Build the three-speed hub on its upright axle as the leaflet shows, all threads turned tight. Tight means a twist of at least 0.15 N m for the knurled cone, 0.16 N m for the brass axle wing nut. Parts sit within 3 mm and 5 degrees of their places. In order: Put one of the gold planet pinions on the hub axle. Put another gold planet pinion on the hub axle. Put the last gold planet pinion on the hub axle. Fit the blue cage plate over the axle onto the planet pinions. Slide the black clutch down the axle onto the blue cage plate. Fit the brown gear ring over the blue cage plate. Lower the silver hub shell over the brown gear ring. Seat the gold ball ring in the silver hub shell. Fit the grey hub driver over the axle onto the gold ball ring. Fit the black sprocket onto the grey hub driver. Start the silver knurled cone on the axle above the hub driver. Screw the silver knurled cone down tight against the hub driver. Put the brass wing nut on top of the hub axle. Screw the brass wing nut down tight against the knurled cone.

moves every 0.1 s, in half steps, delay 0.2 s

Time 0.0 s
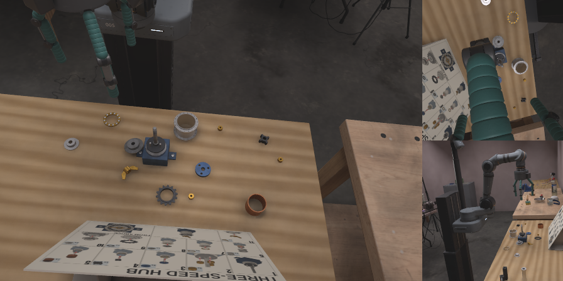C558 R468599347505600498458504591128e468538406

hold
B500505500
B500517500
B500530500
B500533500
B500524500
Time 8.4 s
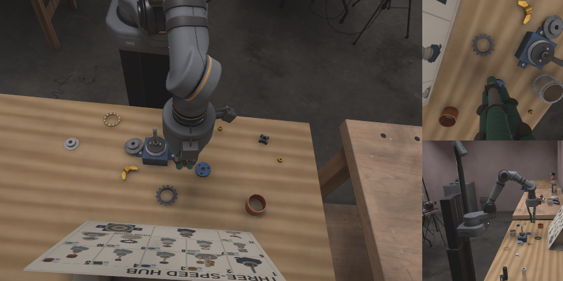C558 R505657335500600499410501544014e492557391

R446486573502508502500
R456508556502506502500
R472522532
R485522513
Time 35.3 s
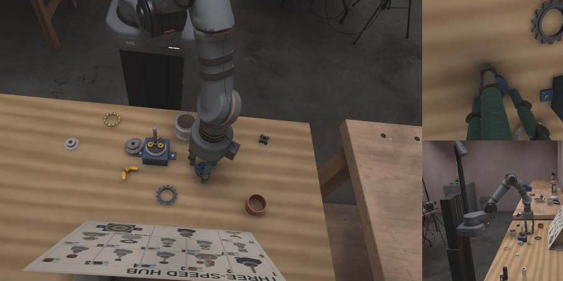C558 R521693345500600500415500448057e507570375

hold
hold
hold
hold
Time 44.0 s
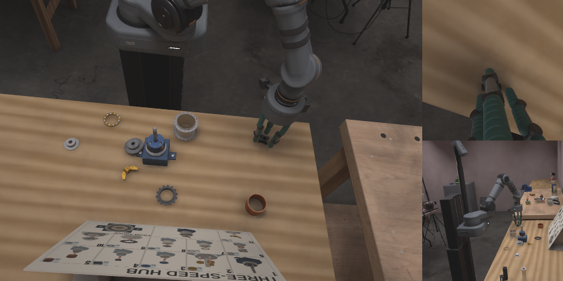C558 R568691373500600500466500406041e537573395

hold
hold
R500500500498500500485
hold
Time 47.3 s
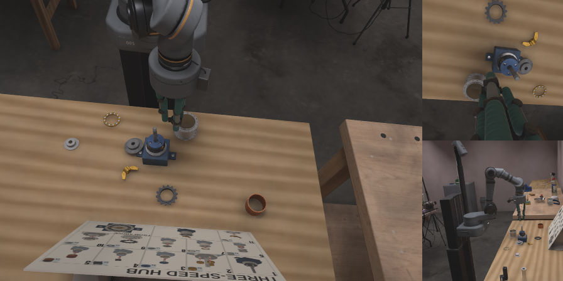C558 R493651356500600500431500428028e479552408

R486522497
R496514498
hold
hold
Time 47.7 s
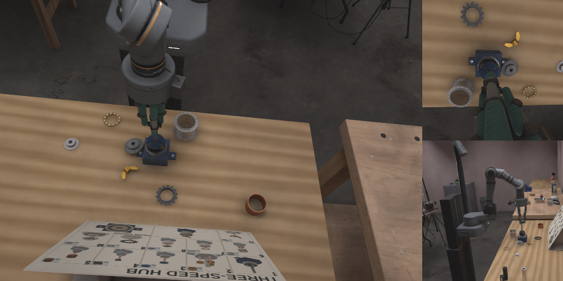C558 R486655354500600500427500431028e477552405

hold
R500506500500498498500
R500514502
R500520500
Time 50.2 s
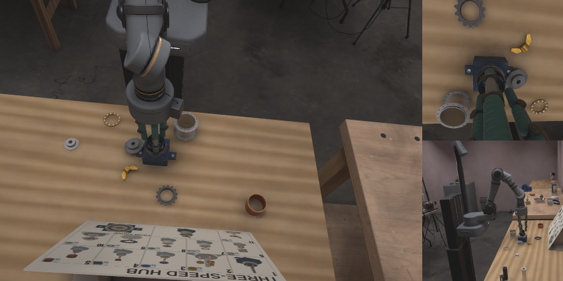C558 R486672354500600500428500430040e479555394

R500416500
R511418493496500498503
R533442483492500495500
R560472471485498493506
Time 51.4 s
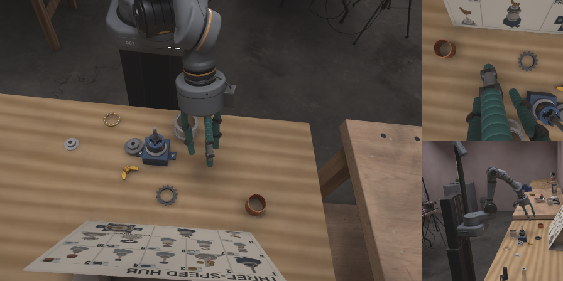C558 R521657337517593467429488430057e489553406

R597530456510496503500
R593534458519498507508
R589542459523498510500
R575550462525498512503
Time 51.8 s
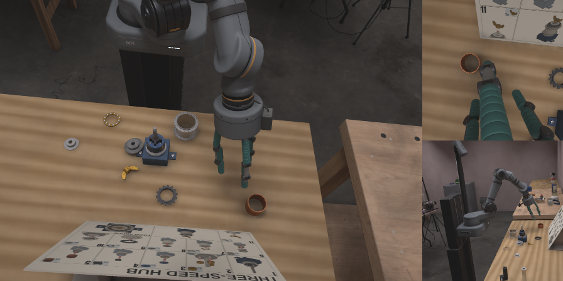C558 R544664327516595472431490428071e507561390

R553560466527498516500
R532562473525498516500
R517554483521498512500
R507536489513500507500
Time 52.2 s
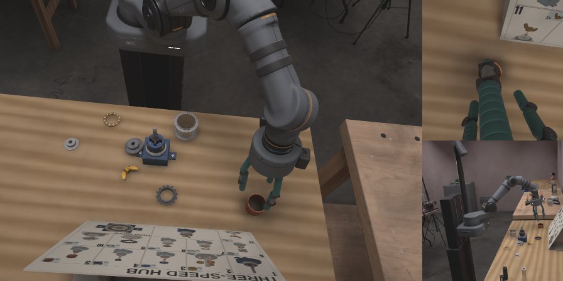C558 R556676320504600493433497426074e522582372

R504518494506500504500
R502506496
R502502498500500500500
hold
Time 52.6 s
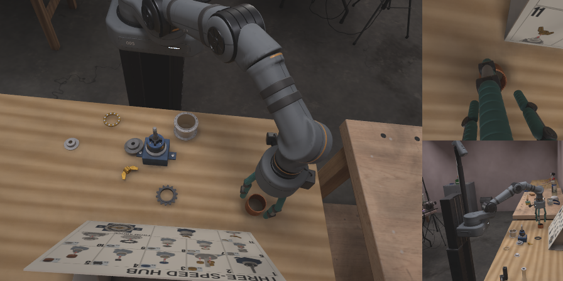C558 R557681319500600500433500426074e525592367

hold
hold
R500516500500500500492
R498534500500500500490
R498542500
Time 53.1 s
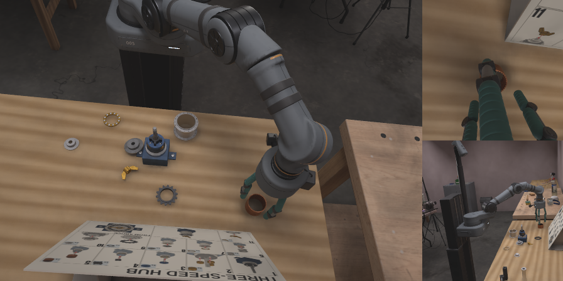C558 R558681319500600500433500426074e526593366

R500534500
R500522500
R500512500
R500506500
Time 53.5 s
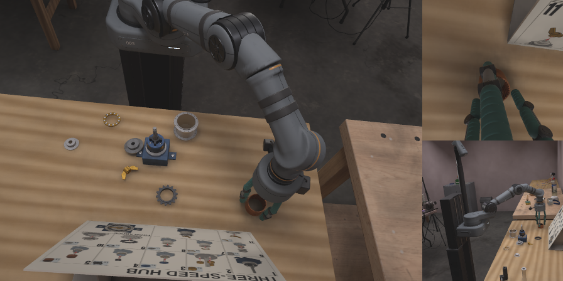C558 R557689319500600500433500426064e526596365

hold
hold
R500498500500500500484
hold
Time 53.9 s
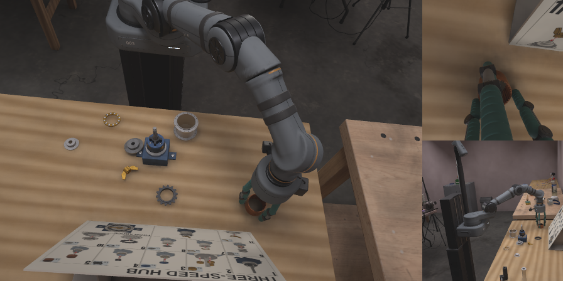C558 R557690319500600500433500426064e526596365

hold
hold
hold
hold
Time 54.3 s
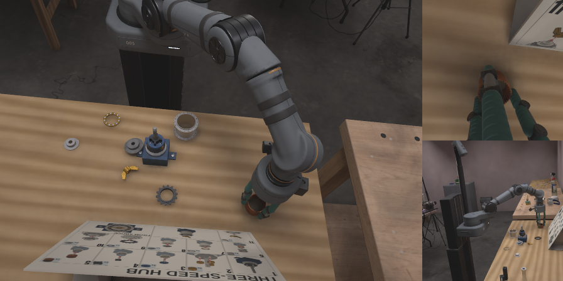C558 R557690319500600500433500426051e526596365

R500476500
R494450502
R473434514500504500500
R448430528500510500500
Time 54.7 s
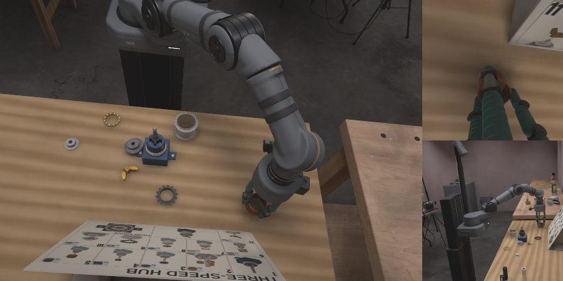C558 R557685319500600500433500426051e525593366

R427434538500512500500
R413442545502514500500
R407448548502514502500e444424549
R407448548502514502500
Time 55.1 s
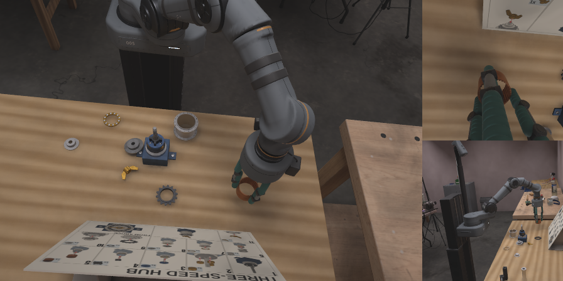C558 R543671326501600499427500431050e515575374

R412448549502514502500
R409448547502516502500
R409448545502516502500
R407448545504516502500
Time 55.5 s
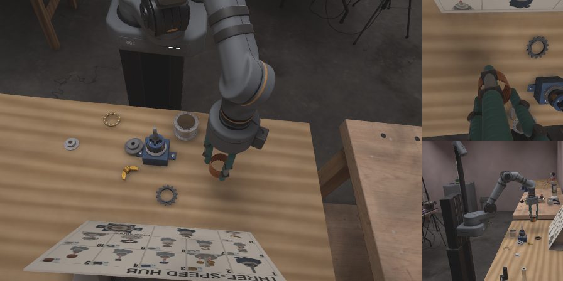C558 R526662335501600499421500438050e505564383

R407454548504514502500
R404462550502516502500
R402474550502516502500
R406486550502516502500
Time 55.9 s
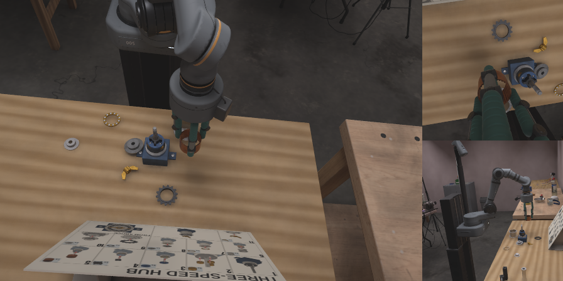C558 R504650346501600499414500449050e489554400

R423506538502514502500
R446528526502510502500
R473558514
R492576505
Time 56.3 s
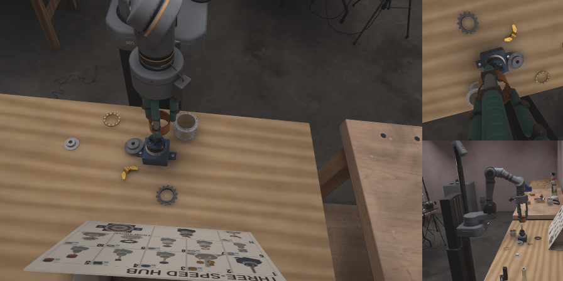C558 R488651355501600499410500457050e482552408

R500572500
R500554500
R500532500
R500516500
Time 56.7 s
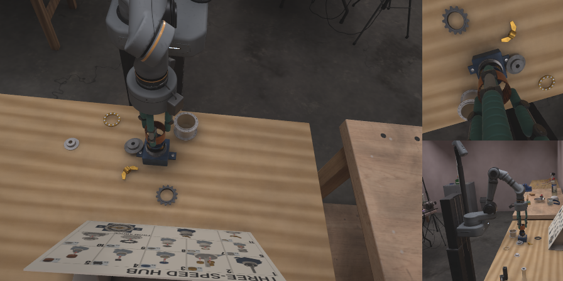C558 R487665355500600500409500458051e483553401

hold
hold
hold
R500506500
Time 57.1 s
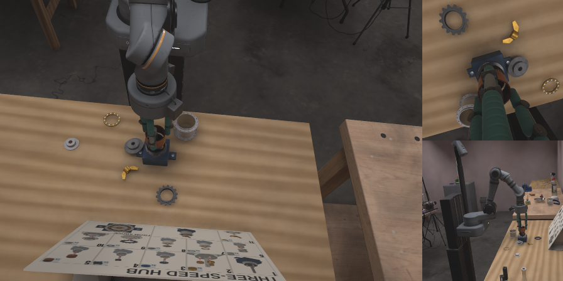C558 R487668355500600500409500458051e483554398

R500514502502500498500
R500522502
R500526500500500500500
R500520500
R502510502
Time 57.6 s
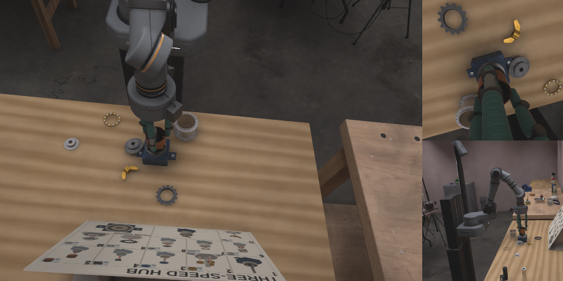C558 R487672355501600501409501458051e483555394

R500504500
hold
R500500500
hold
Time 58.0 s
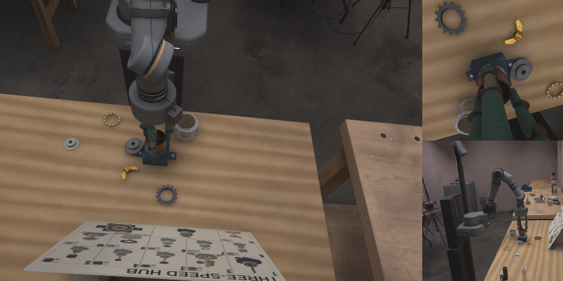C558 R487674355500600500409500458051e483555393

R500500500500500500511
hold
hold
hold
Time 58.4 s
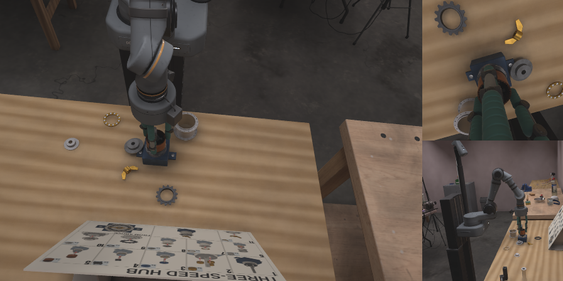C558 R487674355500600500409500458055e483555393

R500496500
R500476500
R500450500
R500422500
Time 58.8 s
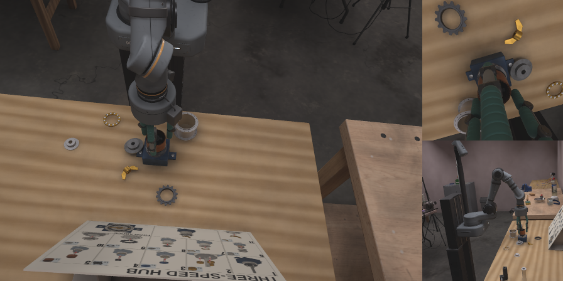C558 R487672355500600500409500458062e483555395

R502404504500498500506e499488566
R514418521500494500500
R529442542502488500516
R545476567502480502500
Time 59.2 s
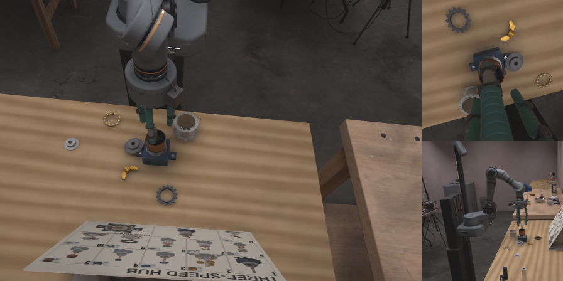C558 R487656356501600499410500457064e482552405

R555504584502476502515
R559534586502476500500
R552552574500480500514
R534550545502486500500
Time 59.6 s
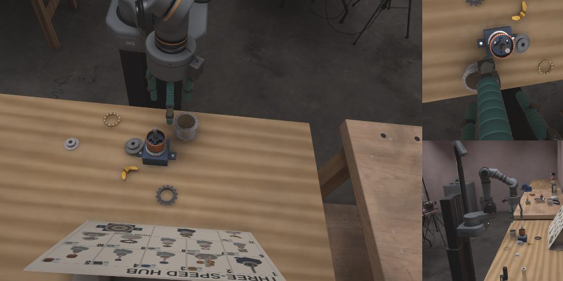C558 R499654373500600499418500442089e485552423

R517536517
R510532503502496498500
R512530499500496498500e539500483
R512530503500496500500e557502489
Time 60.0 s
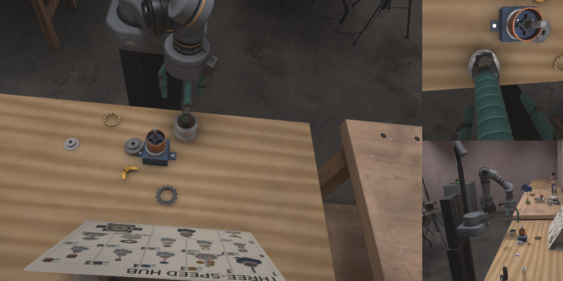C558 R504664379500600500423500437095e489552421

R512530505e549502486
R508534499500498500500e532504473
R505540492500498500500e525508458
R505536488e519510462
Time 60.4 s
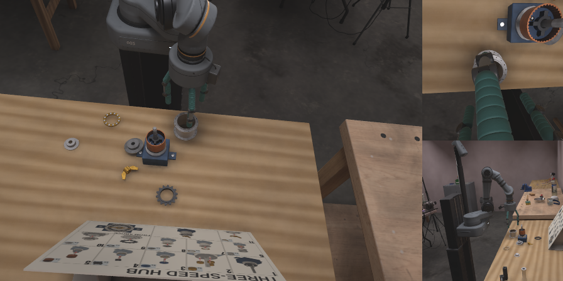C558 R506671379500600501424500435095e498552417

R505522492498498500500e512508479
R504508498e506502496
Re502500500
hold
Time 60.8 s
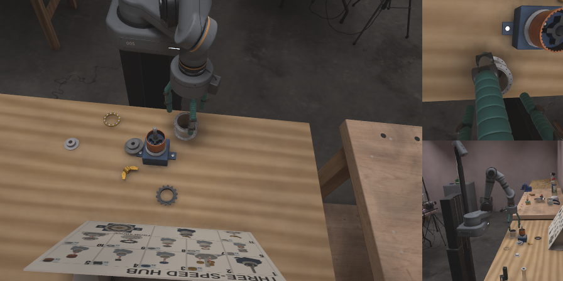C558 R507676378500600500425500434095e501554411

hold
R500502500500500500491
R498516500
R496534498500500500489e512514469
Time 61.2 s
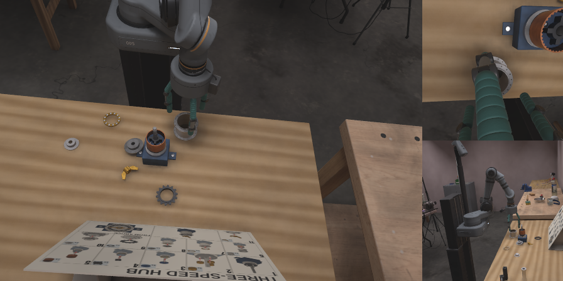C558 R507676377500600500425500434095e501554411

R498538498e515518467
R500532500e512518473
R500522500e509512483
R500512500e505508492
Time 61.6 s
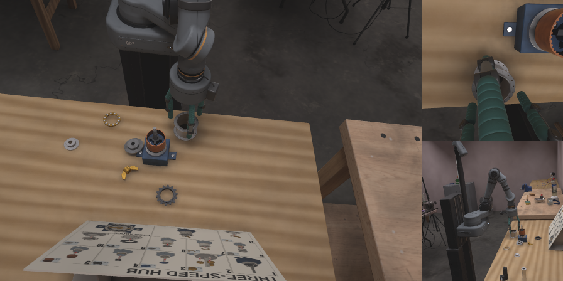C558 R507683377500600500425500434084e504557404

R500504500e502504498
Re500502502
hold
R500500500500500500485
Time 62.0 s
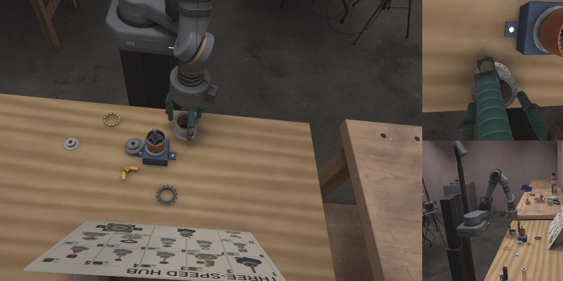C558 R507685377500600500425500434084e504558403

hold
hold
hold
hold
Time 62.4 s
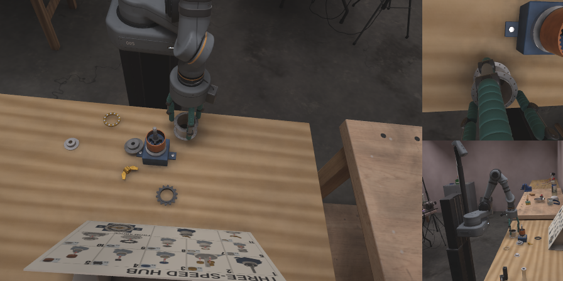C558 R507685377500600500425500434072e504558403

hold
R500478500
R500452498e498482552
R493424493500506500500e500480574
R487404487500510500500
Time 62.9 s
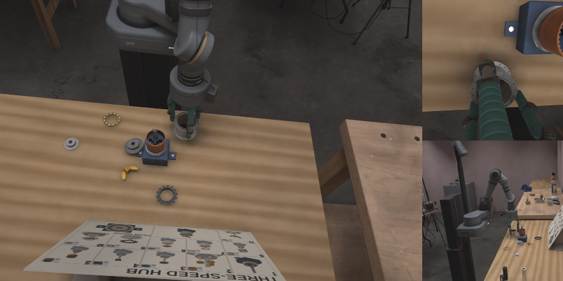C558 R507682377500600500425500434071e504556408

R482398479500514500500
R476400472500518500500
R469404466500520502500
R463410461500520502500
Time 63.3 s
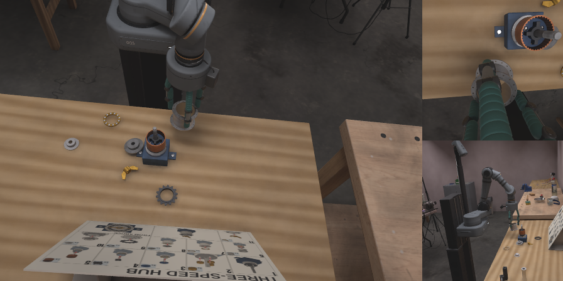C558 R505664375500600500421500439071e503553420

R452428446500520500500
R441452435500518500500
R443482434502514500500
R454508446500508500500
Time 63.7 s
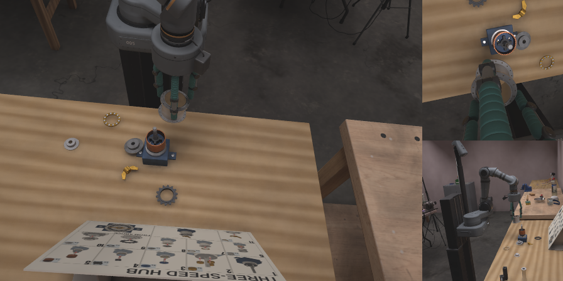C558 R497646366500600500413500451071e499552422

R474540470498504500500
R489562491
R498564500
R502550500
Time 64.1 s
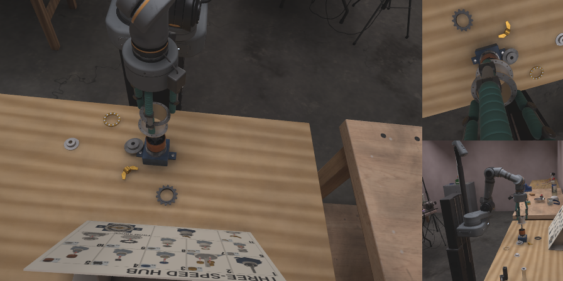C558 R487649355500600500410501457071e494554409

R502528500
R500512502
hold
R500500500
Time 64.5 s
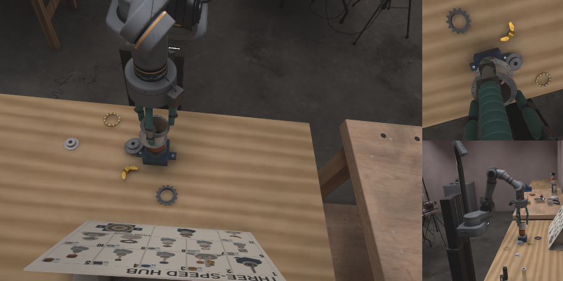C558 R487658355500600500410500457071e494555406

hold
hold
R500498502504500494500
R498496502507500485500
R496496500509500483500
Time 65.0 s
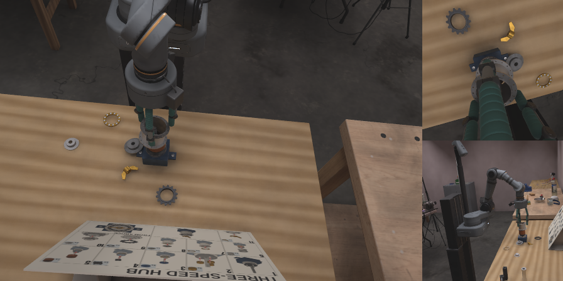C558 R487659355500600500410500457071e494555406

R498496500509500483500
R500496502507500487500
R500496502504500494500
hold
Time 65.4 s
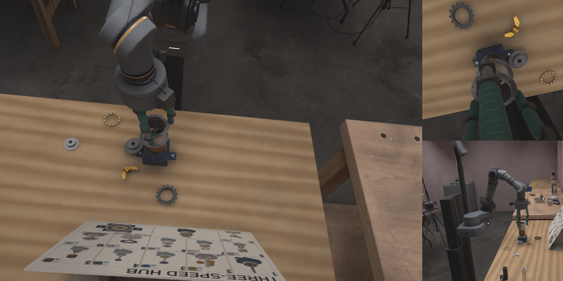C558 R486658355512599506410514458071e488556400

hold
R500500500
hold
R500500500
R500506500500500498500
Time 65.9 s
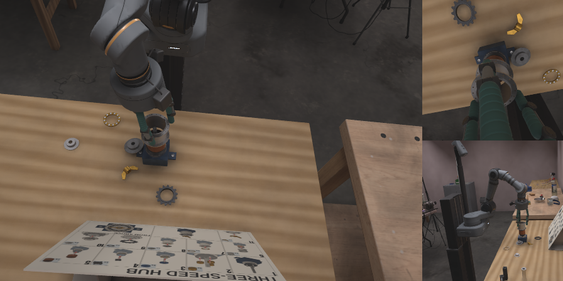C558 R486658355514599507411516458071e488556400

R500512500
R498520500
R500526500
R502532500
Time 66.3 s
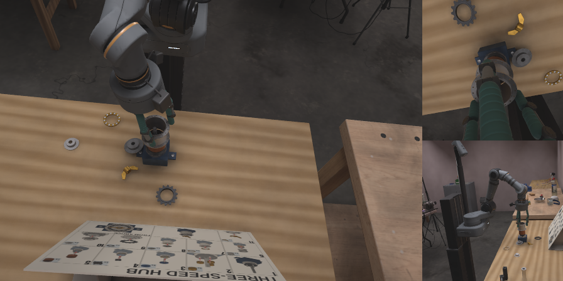C558 R486661355515599507411517458071e487556399

R500536500
R498534500
R500530502
R500520502
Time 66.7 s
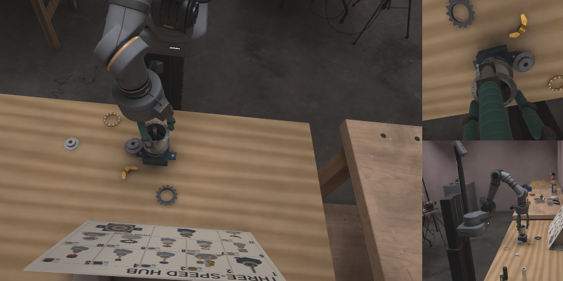C558 R486668355515599507411517458071e486558394

R500508500
R500502500500500500500
hold
hold
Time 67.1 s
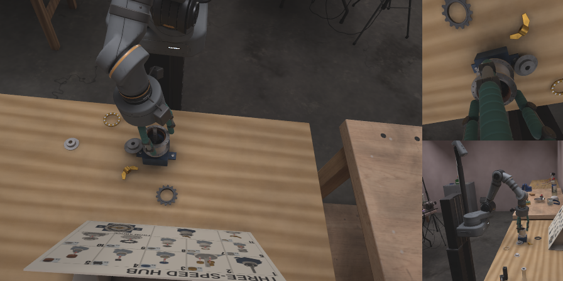C558 R486671355515599507411517458071e486559393

R500502500500500500511
Re506506502
hold
hold
hold
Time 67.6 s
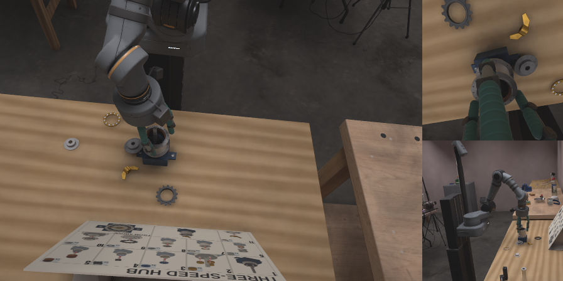C558 R486671355515599507411517458076e486560393

hold
R500488500
R500466500
R500440500
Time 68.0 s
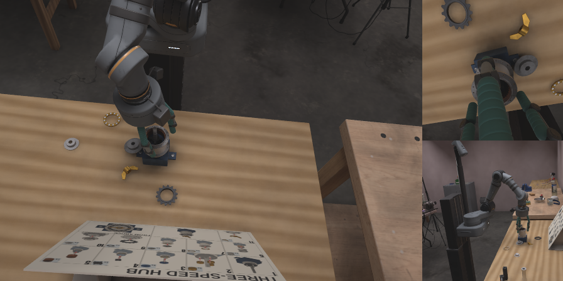C558 R486671355515599507411517458082e487560393

R498418502
R487420511500504502500
R470442526498510506500
R452470546497518510497
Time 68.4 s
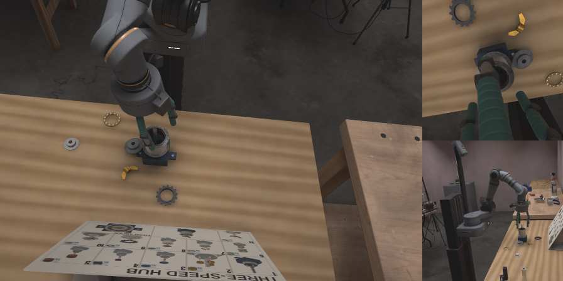C558 R486660355515599507411516458082e488556399

R435490563497522514500
R425506570497524516495
R423518570497526514500
R427536566499524512500
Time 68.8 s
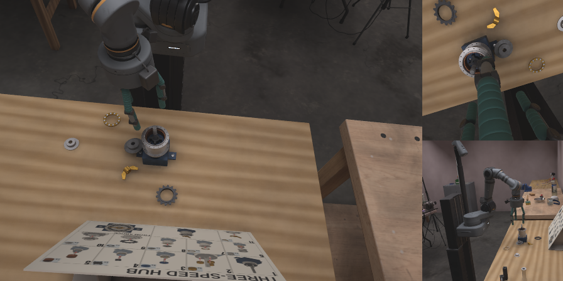C558 R475651366507600502405508470082e490552415

R435554561501520508496
R444570555502516504497
R450578546502516502500e463512467
R456584532500514502500e453522460
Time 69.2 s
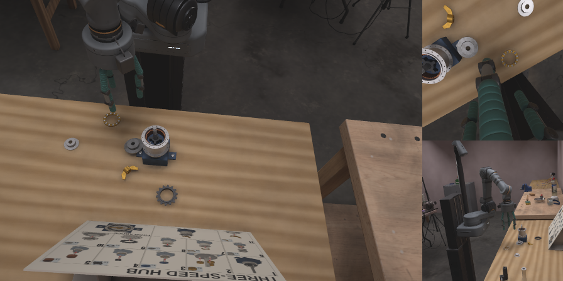C558 R460660380501600499401501486075e487552417

R467590515500512504500
R476582496500508502500
R487560487500504502500
R495536488500504502500
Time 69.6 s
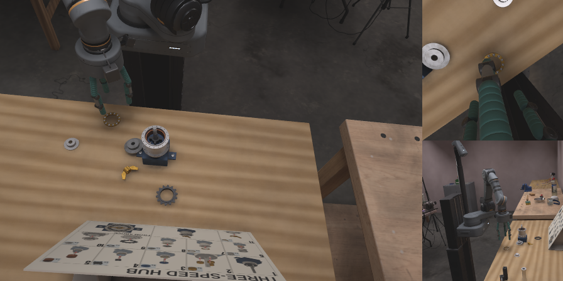C558 R452676385501600500400501495074e478556410

R502518494
R500508496
R500504498
hold
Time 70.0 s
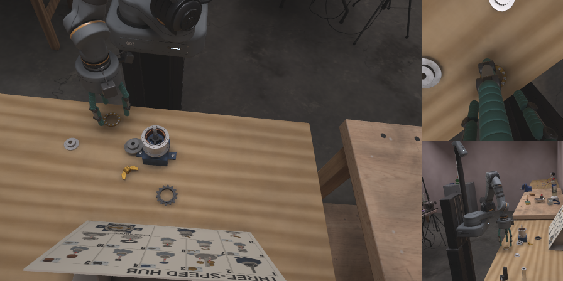C558 R450686383500600500400500498074e471560402

hold
hold
R496514502500500500492
R494528502500500500489
